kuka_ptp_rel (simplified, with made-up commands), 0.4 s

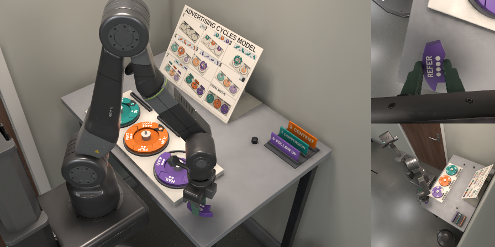R joints 37 27 119 0 34 -150, 266 -240 54, 0 0 -100, 92 39 0, 30. Torso joints 468. Base. Camera -210 -767 1040, 46 57 -68, 77 -63 0

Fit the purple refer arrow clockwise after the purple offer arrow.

PTP_REL {A1 -7.82, A2 -6.66, A3 0.74, A4 -0.23, A5 5.65, A6 35.92}
GRIP(0.4)
